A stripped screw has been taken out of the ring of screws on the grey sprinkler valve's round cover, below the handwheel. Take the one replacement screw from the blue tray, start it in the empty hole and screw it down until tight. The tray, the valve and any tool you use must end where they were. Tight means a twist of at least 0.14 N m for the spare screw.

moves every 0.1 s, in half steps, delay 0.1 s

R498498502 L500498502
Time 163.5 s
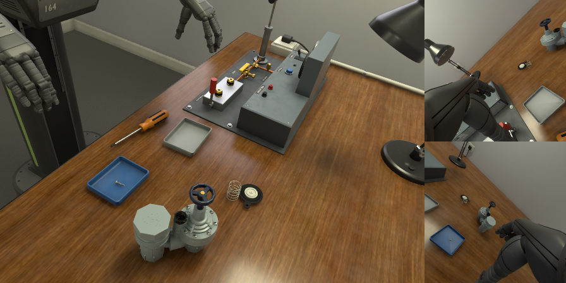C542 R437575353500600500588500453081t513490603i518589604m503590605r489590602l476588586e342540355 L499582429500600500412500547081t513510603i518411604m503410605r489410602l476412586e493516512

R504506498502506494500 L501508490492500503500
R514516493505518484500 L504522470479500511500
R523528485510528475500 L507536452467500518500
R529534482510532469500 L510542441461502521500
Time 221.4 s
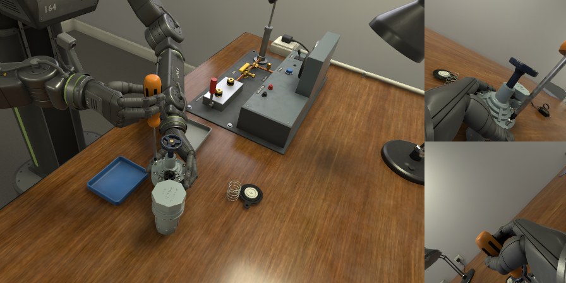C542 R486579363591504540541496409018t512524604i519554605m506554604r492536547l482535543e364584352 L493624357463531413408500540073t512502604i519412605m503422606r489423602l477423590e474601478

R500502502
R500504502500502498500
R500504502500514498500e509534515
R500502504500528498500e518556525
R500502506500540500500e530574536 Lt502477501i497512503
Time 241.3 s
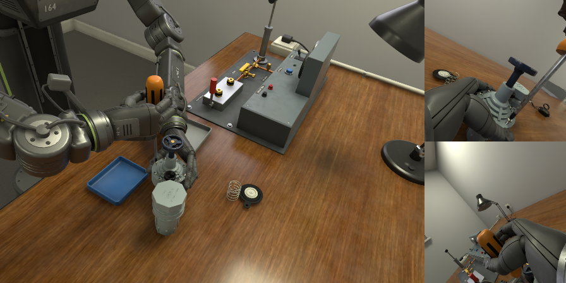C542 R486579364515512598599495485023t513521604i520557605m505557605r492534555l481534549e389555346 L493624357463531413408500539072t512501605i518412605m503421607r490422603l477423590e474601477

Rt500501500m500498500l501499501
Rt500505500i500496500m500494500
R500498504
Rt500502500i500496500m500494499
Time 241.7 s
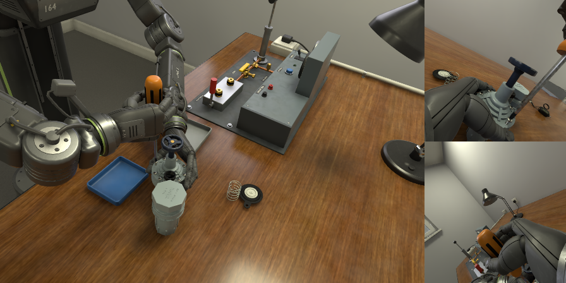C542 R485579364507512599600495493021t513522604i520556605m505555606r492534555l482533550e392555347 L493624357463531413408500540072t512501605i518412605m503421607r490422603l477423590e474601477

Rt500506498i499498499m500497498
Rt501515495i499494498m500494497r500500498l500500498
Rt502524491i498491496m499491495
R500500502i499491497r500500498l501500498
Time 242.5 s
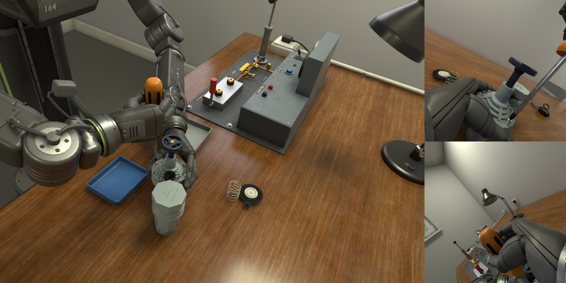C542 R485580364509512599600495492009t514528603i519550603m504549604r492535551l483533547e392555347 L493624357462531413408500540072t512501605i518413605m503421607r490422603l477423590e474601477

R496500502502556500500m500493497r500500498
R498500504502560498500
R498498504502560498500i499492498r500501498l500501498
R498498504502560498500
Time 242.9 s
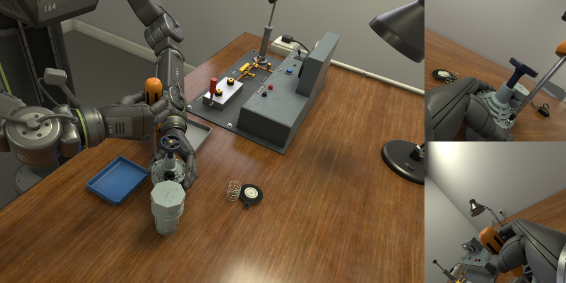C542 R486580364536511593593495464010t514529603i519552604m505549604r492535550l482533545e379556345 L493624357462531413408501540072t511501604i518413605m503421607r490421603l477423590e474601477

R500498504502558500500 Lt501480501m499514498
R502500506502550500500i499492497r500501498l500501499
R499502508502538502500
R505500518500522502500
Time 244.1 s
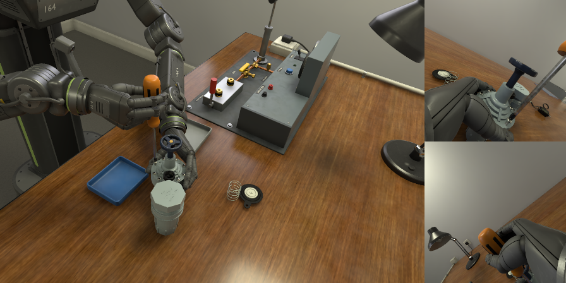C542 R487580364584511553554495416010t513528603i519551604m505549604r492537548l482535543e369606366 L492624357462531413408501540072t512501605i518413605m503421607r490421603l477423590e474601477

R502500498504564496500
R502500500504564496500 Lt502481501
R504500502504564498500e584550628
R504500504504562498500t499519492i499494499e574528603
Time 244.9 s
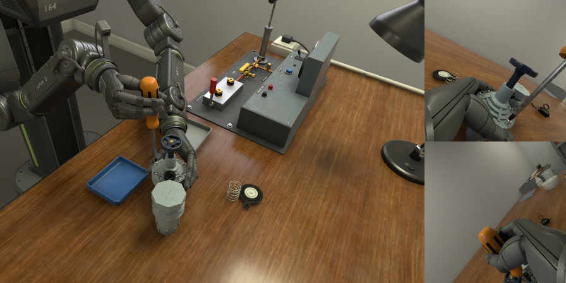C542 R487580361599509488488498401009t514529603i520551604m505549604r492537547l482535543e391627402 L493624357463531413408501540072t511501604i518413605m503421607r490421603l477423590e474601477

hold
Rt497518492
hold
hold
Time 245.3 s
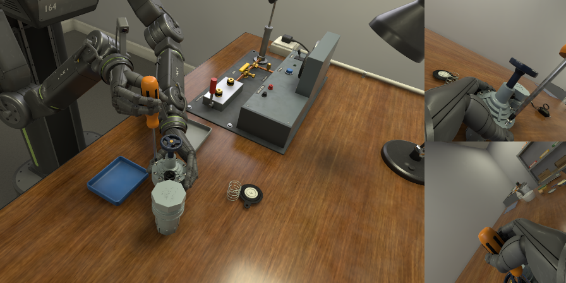C542 R487580361594509466466499406009t514529603i520551604m505549604r492537547l482535543e397626405 L493624357463531413408501540072t512501604i518413605m503421607r490421603l477423590e474601477

hold
R506494504
R506492504t498514495i499494498m500496498
Rt499505499i500498500m500498500
R504492504t500499500i500501500m500501500
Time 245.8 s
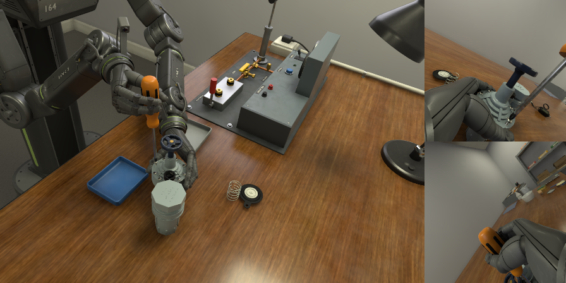C542 R487580361594509466466499406010t514528603i520551604m505549604r492537547l482535543e398626405 L493624357463531413408501540072t513501604i518413605m503421606r490421603l477423590e474601477

Rt500499500i500502500m500501500
Rt500499500i500502500m500502500
Rt500499500i500502500m500503500
Rt500499500i500502500
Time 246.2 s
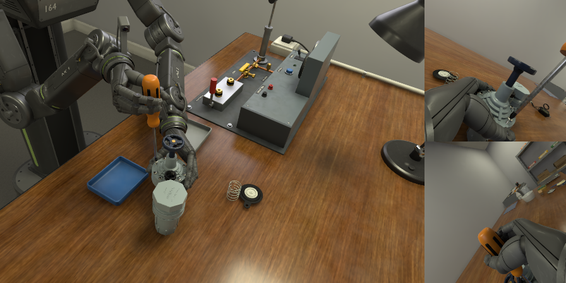C542 R487579361594508466466499406014t514525604i520553604m505551604r492537547l482535543e398626405 L493624357463531413408501540071t514501605i518413605m503422606r490422603l477423590e474601477

Rt500499499i500501500
R502498504500496500500 Lt498480501i498509502m501513498
R500498502498476500500i500499500e465496452
R498498500498450500500t499500500
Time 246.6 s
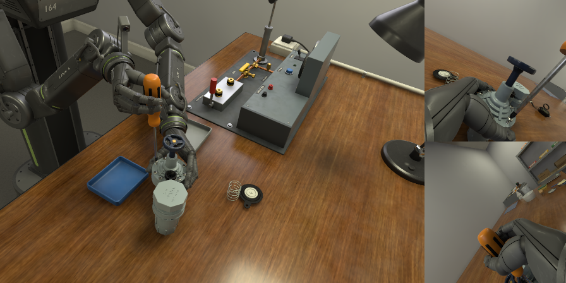C542 R488579361594508467467499406017t514524603i520555604m505553604r492536547l482535543e398626404 L493624357463531413408500539071t515501605i517413605m503422606r490422603l477423590e474601477

R496498500498430500500e401474381
R496498500498420500500
R496498502496416502500 Lt497480501
R498498504496416502500
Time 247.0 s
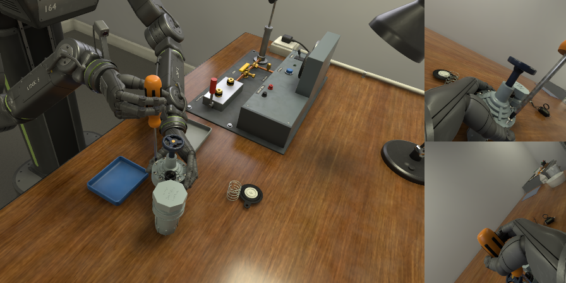C542 R488579362600508502503497400017t513524603i520554604m505553604r492536547l482535543e386623389 L493624357463531413408500539071t514501605i517414605m503422606r490422603l477423590e474601477

R498498504498414502500e396372347
R498496502498418500500i500501500m500503500r500500502l500499502
R494494498500434500500t500499500e436336372
R492494493500450500500r500500502
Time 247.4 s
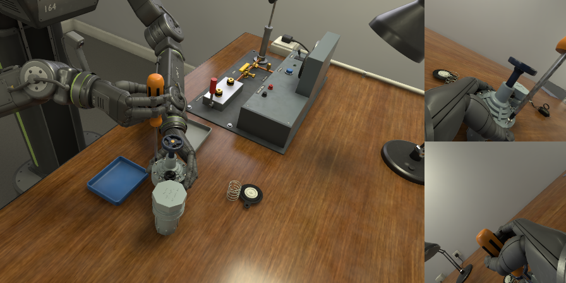C542 R488580364588509547548495412018t513524603i520554604m505554604r492536548l482534544e370606366 L493624357463531413408500539071t513501605i517414605m503421606r490422603l477423590e474601477

R494496496500464502500i500501500l500500501
R496498498500468502500t500499501r500498503l500500501
R500498502498470500500i500501501
R498498498498472500500l500500501
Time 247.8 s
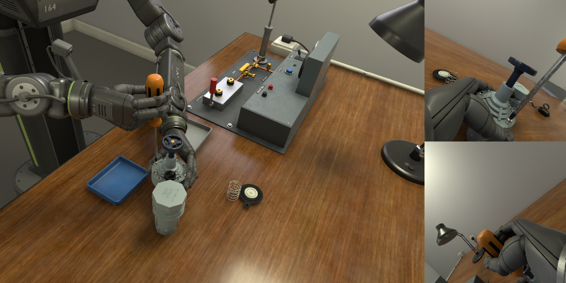C542 R488579365575509565566496425021t513523604i520555604m505556604r492535550l482534545e365585353 L493624357463531413408500539071t513501605i517414605m503421606r490422603l477423590e474601477

R497498492498474500500l500500501
R493498490500474500500
R493500492500472502500l501500501
R494502500498468502500r500500501 Lt498480501i500508502
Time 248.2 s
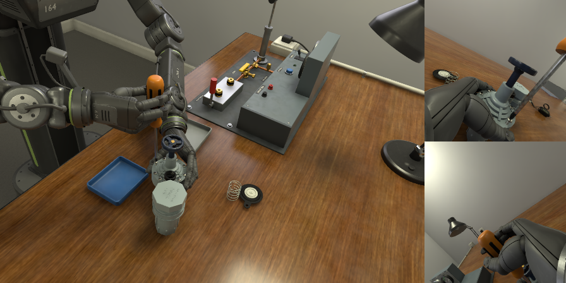C542 R487579364565509576576494436021t513522604i520556605m505556604r492534552l481534546e368565347 L493624357463531413408500539071t513501605i517414605m503421606r490422603l477423590e474601477

R498502502496464504500
R502502504496452502500l500500501
R502502502496436502500
R502502502496424504500
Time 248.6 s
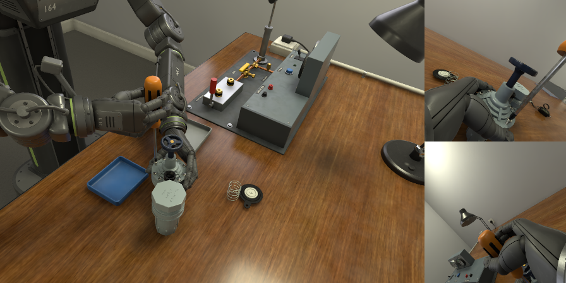C542 R486579364547510588588494454021t513522604i520556605m505556604r492534553l482534547e373558345 L493624357463531413408500539071t512501605i519414605m504421606r490421603l477423590e474601477

R500500502496422504500
R498500504496442504500
hold
hold
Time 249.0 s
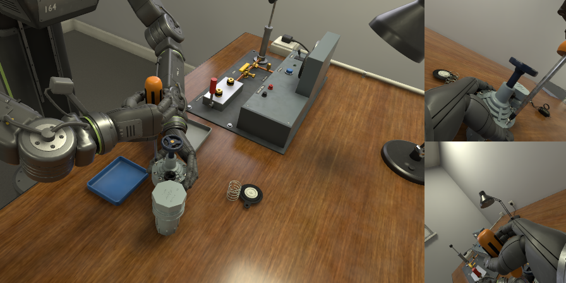C542 R485580364510512599599495490021t513522604i520556605m505556604r492534553l482534548e389555346 L493624357463531413408500539071t512501605i519414605m504421606r490421603l477423590e474601477

Rt499502500i500497500m500499501r500499503l500499503
Rt499504500i500495500m500497501
Ri500495500m500496500
Rt500499500i499500500m500497500 Lt500480501i498508502m499514498
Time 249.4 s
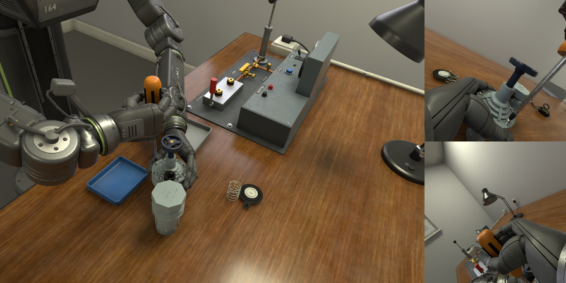C542 R485579364507513599600495493019t512523604i521554606m505555606r492533555l482533550e392555347 L493624357463531413408500539071t512501605i519414605m504421606r490421603l477423590e474601477

Rt501509498i499495498m500496498r500501500l501500499
Rt502518495i498491497m500493497r500500498l501500498
Rt503525491i498488496m499490495
R500500502t502522491r500500498l501500498
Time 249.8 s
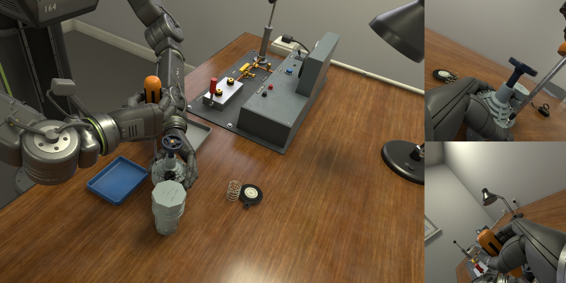C542 R485579364508513599600495493015t513525604i520552605m506553605r492534554l482533549e392555347 L493624357463531413408500540071t512501605i518414605m503421606r490421603l477423590e474601478

R500504502502502500500t502521492i498487496m499489496r500500498l501500498 Lt501480501i498508502r500502500
R500504504502518500500m500489495r500500498
R498504504502536500500t501519493i498487495r500500498l500500498
R498502504502552500500r499500498l500500498
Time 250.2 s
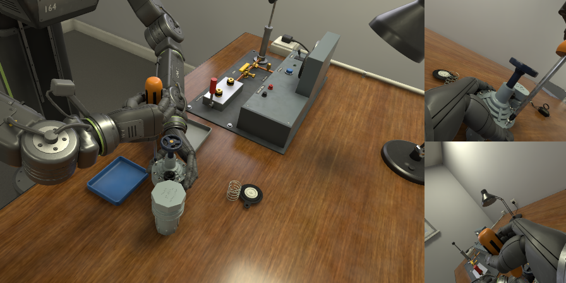C542 R485580364512512599599495489012t514528603i520552605m505552605r492534551l483533547e391556347 L493624357463531413408501540071t512501604i518413605m503421606r490422603l477423590e474601477

R496502504502558500500
R498500504502562500500i498488496m499491496r500500498l500500498
R498500504504562500500
R498500504504560500500
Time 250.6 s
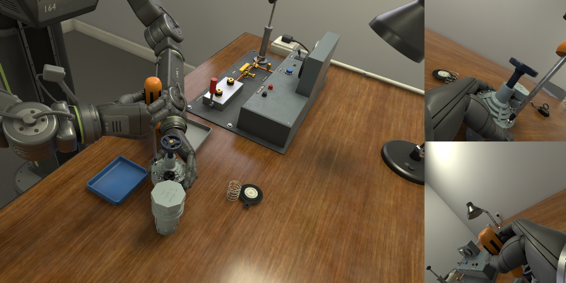C542 R486580364542511590591494458011t514528603i520551605m505551605r492535549l482533545e378557345 L493624357463531413408501540071t512501604i518413605m503421606r489422603l477423590e474601477

R498500504504558500500t500519493r500501498l500501499
R501502508502546500500
R499504510500534502500
R505500520500522502500e486630535
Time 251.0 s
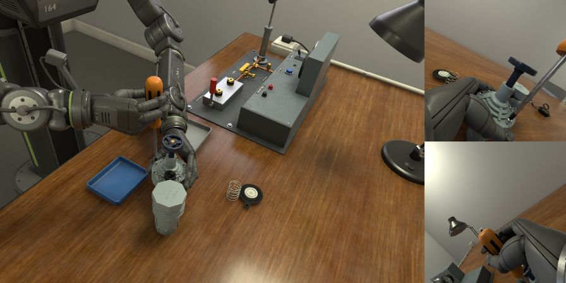C542 R487579364567509574574494433011t513528603i520551605m505551604r492537548l482534544e368565346 L493624357462531413408501540071t513501605i518413605m503421606r489422603l477423590e474601478

R497502508502520502500e488658555
R492504497502522500500e494656566
R489504489504528500500
R490504493504538498500
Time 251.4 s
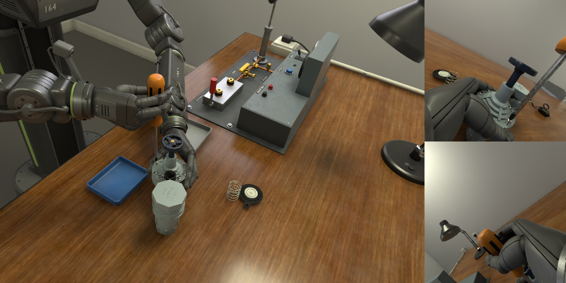C542 R488579365575511566567495426011t512527603i519551605m505551604r492537547l482534543e366586353 L493624357462531413408501540071t512501605i518413605m503421606r489422603l477423590e474601478

R496504496504550498500
R498504496504558498500
R500502496504564498500
R500502498504564498500
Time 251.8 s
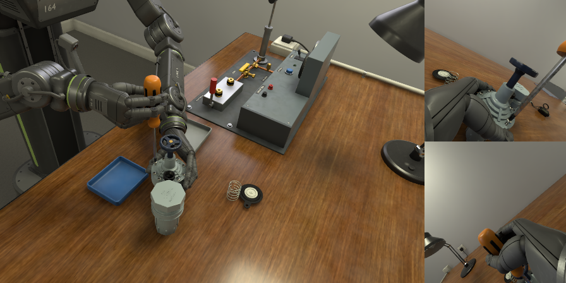C542 R487580364589510545546495411011t513528603i520550605m505551604r492537548l482534543e370609369 L493624357463531413408501540071t511501604i518413605m503421606r489422603l477423590e474601477

R500502500504564496500
R500502500504564498500e583562636
R502502502504564498500e575540613 Lt503480501
R502502504504562498500e567520584
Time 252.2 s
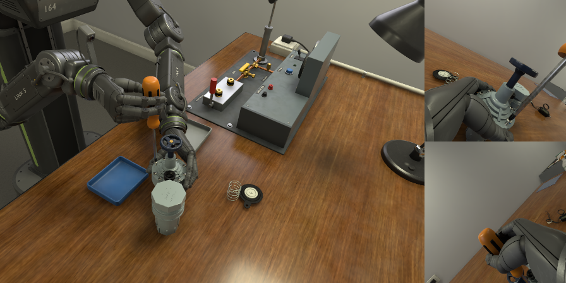C542 R487580362599509513513496401010t513528603i520551605m505551604r492537548l482534543e383624391 L493624357463531413408501540071t511501604i518413605m503421606r489422603l477423590e474601477

R502500504504562498500e562510562
R502500504504562498500e559500542
R504500504502558496500t499518494l500501499e560496538
R504500506500542496500
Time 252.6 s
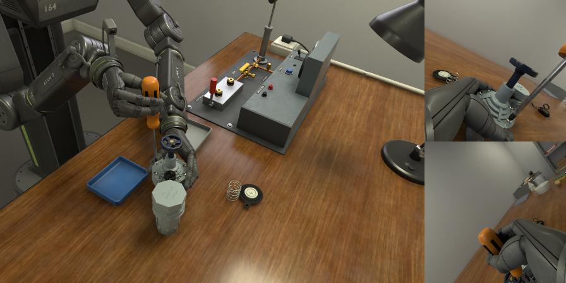C542 R487580361597509479479498402010t513528603i520551605m505551604r492537548l482534543e392627402 L493624357463531413408501540071t512501604i518413605m503421606r489422603l477423590e474601477

hold
hold
hold
R502500502
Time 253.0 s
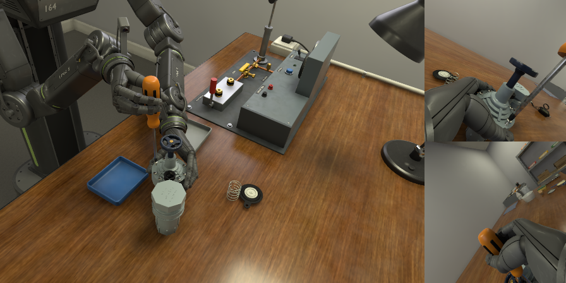C542 R487580361594508466466498406010t513528603i520550605m505551604r492537547l482535543e398626406 L493624357463531413408501540071t512501604i518413605m503421606r489422603l477423590e474601477

hold
R502498502
R502496502t499517494i499490496
R502494504t499508497i499495498m500496498
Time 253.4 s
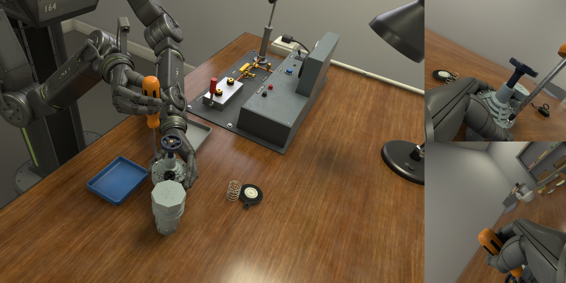C542 R487580361594508466466498406010t513528603i520550605m505551604r492537547l482535543e398626406 L493624357463531413408501540071t512501604i518413605m503421606r489422603l477423590e474601477

Rt500499500i499500500m500500501
Ri499501500m500501500
Rt500499500i500502500m500502500
Rt500499500i500502500m500502499
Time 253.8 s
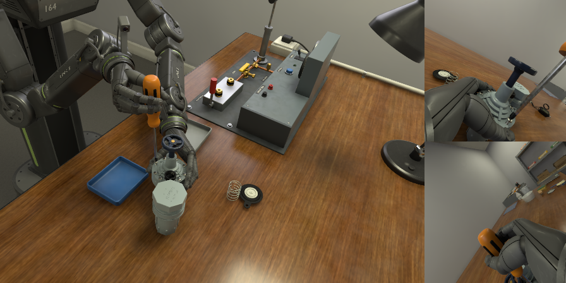C542 R487579361594508466466499406015t513525603i519552605m505552605r492537547l482535543e398626406 L493624357463531413408501540071t514501605i518413605m503421606r489422603l477423590e474601477

Rt500499500i500502500m500502500
Rt500499500m500502500
Rm500501500
R500498500500484500500e477496456 Lt499480501i498509502m500514499
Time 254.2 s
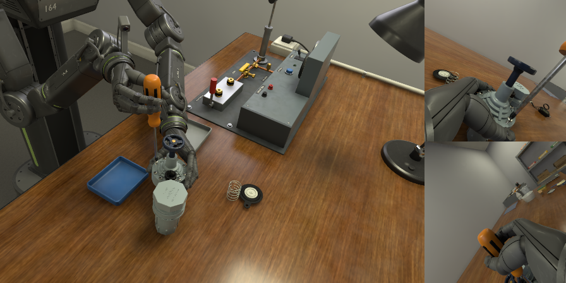C542 R488579361594508466466499406018t513524603i519554605m505555605r492536547l482535542e398626406 L493624357463531413408500539071t514501605i518413605m503422606r489422603l477423590e474601477

R500498498498460500500e440488410
R498498498498436502500
R496500498498422502500e391460365 Lt498480501i499508502r501502500
R496498502498418502500
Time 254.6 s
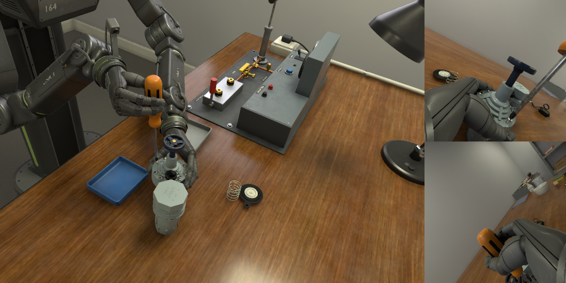C542 R488579361599508487487498401019t513524603i519554605m505555605r492536547l482535542e391625396 L493624357463531413408500539071t514501605i517414605m503422607r489422603l477423590e474601477

R496498502496416500500e387414354
R498498504496416500500 Lt497480501
R498496502498414502500
R496496500498426502500
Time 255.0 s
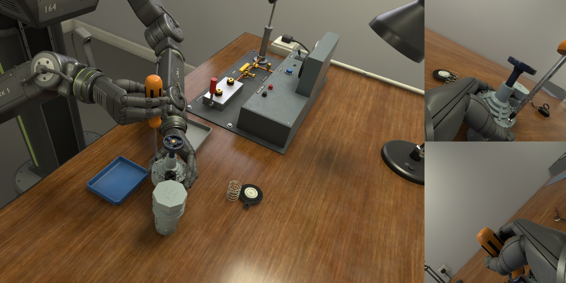C542 R488580363594509532533496406019t513524603i519554605m505555605r492536547l482535542e374614374 L493624357463531413408500539071t513501605i517414605m503422607r489422603l477423590e474601477

R494494496500444502500
R492496493500460500500t500501500
R496496498500468500500
R498498500498472500500
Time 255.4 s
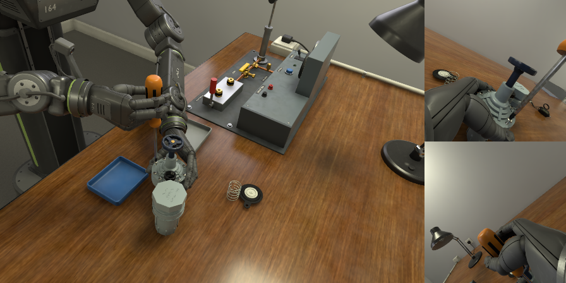C542 R487579364579509560561496421019t513524603i519554605m505555605r492536547l482535542e365591356 L493624357463531413408500539071t513501605i518414605m503422607r489422603l477423590e474601477

R500498500498472500500
R498498498498474500500
R495498492500474500500
R493498492500474502500
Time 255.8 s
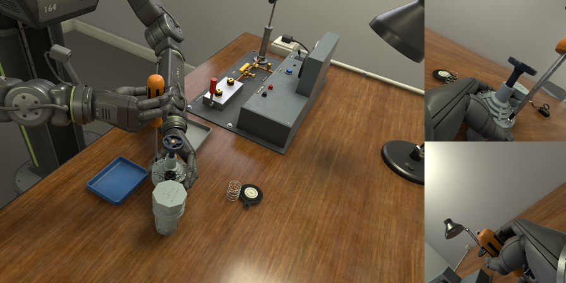C542 R488579365569509572573495432019t513524604i519554605m505555605r492536547l482535542e367572348 L493624357463531413408500539071t513501605i518414605m503422607r489422603l477423590e474601477

R492500495498470502500
R496500500498468504500
R500502502498462502500i500501500r500500501
R502500504496448502500t500499500i500502500m500501500r500499503l500499503
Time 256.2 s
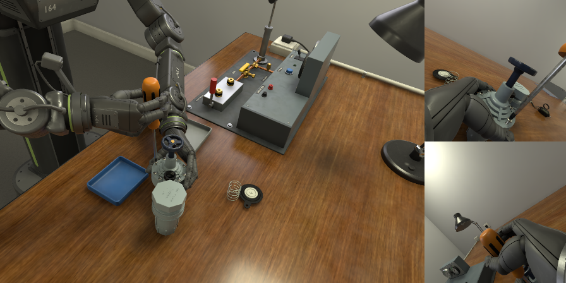C542 R486579364556509582583494444018t513524604i519554605m505555605r492536547l482535542e370560346 L493624357463531413408500539071t512501605i518414605m503422607r489422603l477423590e474601477

R502502502496432502500
R500500502496422504500r500499503 Lt497480501i499508502
R500500502496428504500t500499500m500501500r500499504l501499503
R498500504498450504500t500499501l501499503
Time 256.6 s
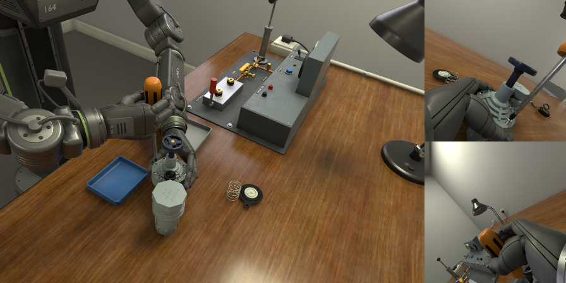C542 R486579364524511597597494477020t513523604i519556605m506556605r492535550l482534545e382555345 L493624357463531413408500539071t512501605i518414605m503422607r489422603l477423590e474601477

R498498504498474502500t500499501r500499503l500500503
Rl500500501
R498498504t500503500i500496500m500496500r500499502l500500502
Rt500505500
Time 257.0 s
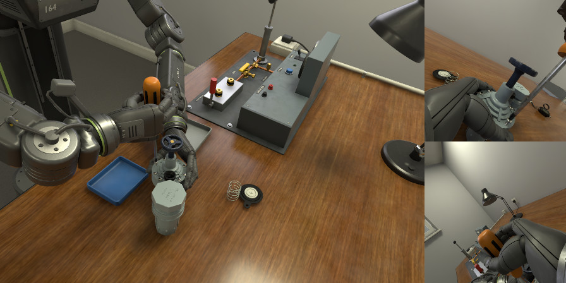C542 R485579364508512599600495493022t513522604i519556605m506557605r492534554l482533548e392555347 L493624357463531413408500539071t511501604i518414605m503421607r490422603l477423590e474601477

Rt500505500i500496500m500496500
Rt500504500i500495500m500496500
Rt500499500i501500500m500496500 Lt500480501
Rt501507498i500497499m500498499
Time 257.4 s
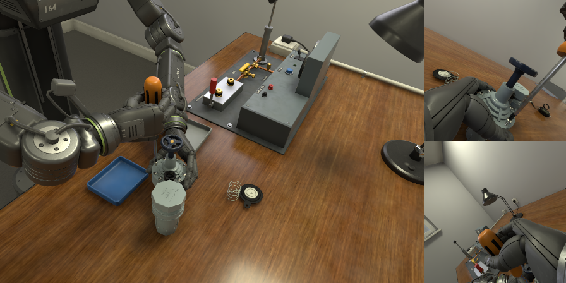C542 R485579364507512599600495493015t513525605i520553606m506552605r492534555l482533550e392555347 L493624357463531413408500539071t511501604i518414605m503421607r490422603l477423590e474601478

Rt502517494i499493497m499495497r500500498l500501498
Rt503525490i498489496m499492495l501500498
Rt502523491i498489496m499491495r500500497
Rt502521492l501500498e502514500
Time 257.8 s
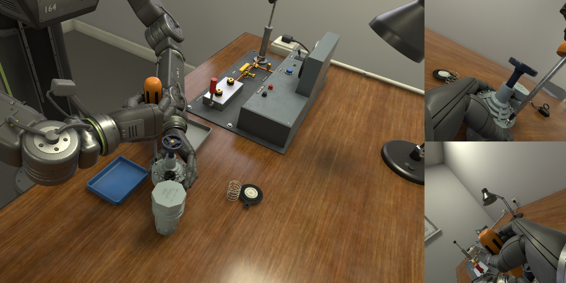C542 R485579364508512599600495493011t513528604i520551604m505551604r492534554l482533548e392555347 L493624357463531413408500539071t511501604i518414605m503421607r490422603l477423590e474601478

Rr500500498e498524500
Rm500491496r500500498l500500498e496536500
R500500502i499491497r500500498l500500498
R500502502 Lt501480501
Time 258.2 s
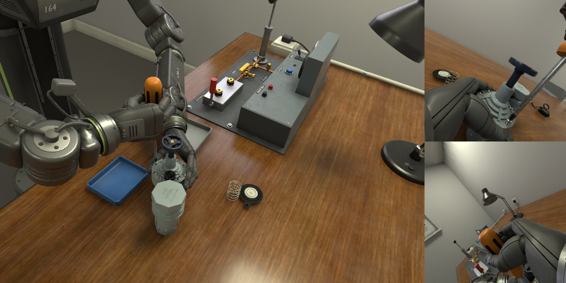C542 R485579364507512599600495493010t513528604i519551604m505551604r492534551l483533546e391558347 L493624357463531413408500540071t511501604i518414605m503421607r490422603l477423590e474601478

R500504502500508500500r500500498l500500498
R500504504502524498500
R498504504502542498500
R496502504502554500500t500520492r500501498l500501499
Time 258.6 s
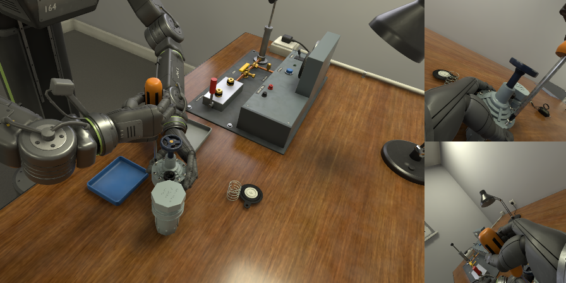C542 R485580364514512598599495487010t514529604i520551604m506551604r492534550l482533544e389560346 L493624357463531413408501540071t511501604i518414605m503421607r490422603l477423590e474601477

R496502504502558500500
R498500504502560500500
R500500504502560498500
R500500504502560500500r499501499l500501499
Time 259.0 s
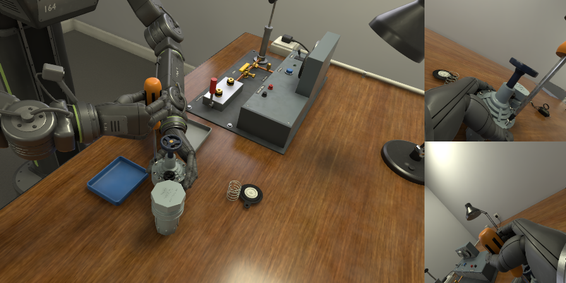C542 R486580364544511589590494456010t514529603i520551604m506551604r492535548l482534543e376561345 L493624357463531413408501540071t511501604i518414605m503421607r490422603l477423590e474601477

R500502506502558500500 Lt502480501i498508502r500502500
R499502510502552502500
R497504510502546502500e467628538
R496504506502544502500e481646553
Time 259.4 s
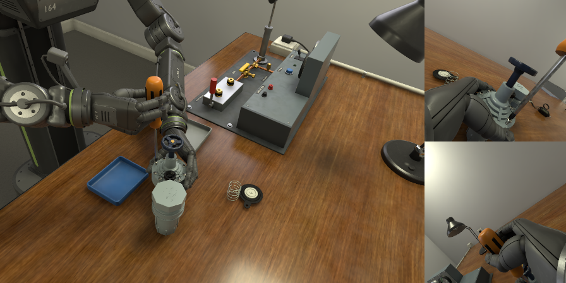C542 R488579365569510571572494431010t514528604i520551604m506551604r491536548l482535543e367569347 L493624357462531413408501540071t513501605i518413605m503421607r489422603l477423590e474601477

R496504498504550498500
R496502496504558498500
R496502494506562496500e528654594
R496502496504564496500
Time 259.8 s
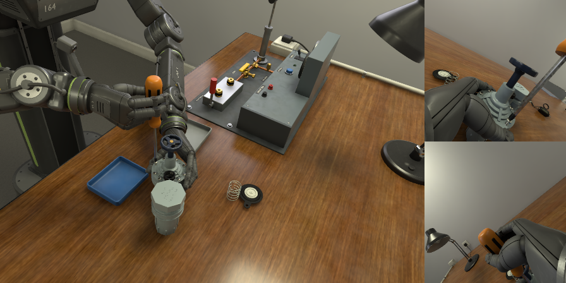C542 R488580364585511551552495415010t514528604i520551604m506551604r491536548l482535543e365592356 L493624357462531413408501540071t512501604i518413605m503421607r489422603l477423590e474601477

R498502498504564496500
R500502502504564496500
R502502504504562498500e580586603
R502502504504562498500
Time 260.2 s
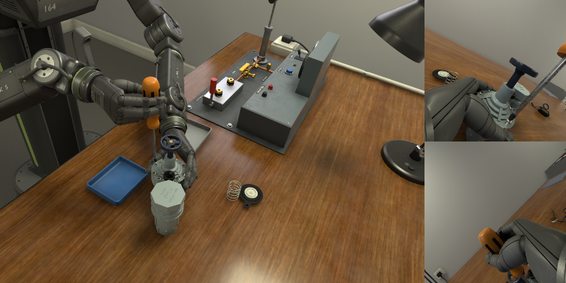C542 R487580362598509519519496402010t514529603i520551604m506551604r491536548l482535543e373612372 L493624357463531413408501540071t512501604i518413605m503421607r489422603l477423590e474601477

R502500504504562498500
R504500506504562496500e588542596
R504500506502562496500e592534600
R503500508502554498500
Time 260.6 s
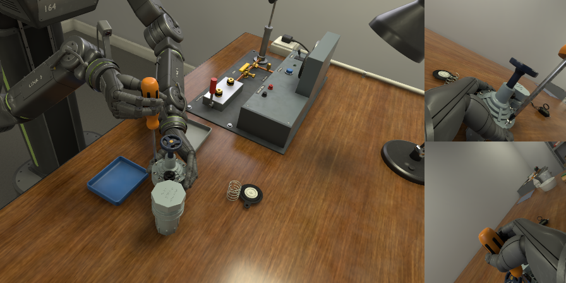C542 R487580361599509485486498401010t514529603i520551604m506551604r491536548l482535542e386622387 L493624357463531413408501540071t512501604i518413605m503421607r489422603l477423590e474601477

R503500508500536498500t499520492r500500499
hold
R504500504500508498500
Lt503480501
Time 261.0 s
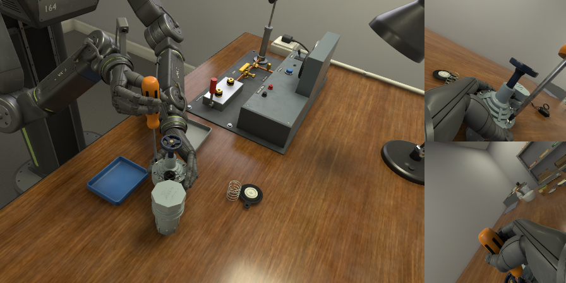C542 R487580361594508466466498406010t514529603i520551604m506551604r491537547l482535542e395625398 L493624357463531413408501540071t512501604i518413605m503421607r489422603l477423590e474601477

hold
hold
R504498504
R504494504t498517494i499492498m499493497
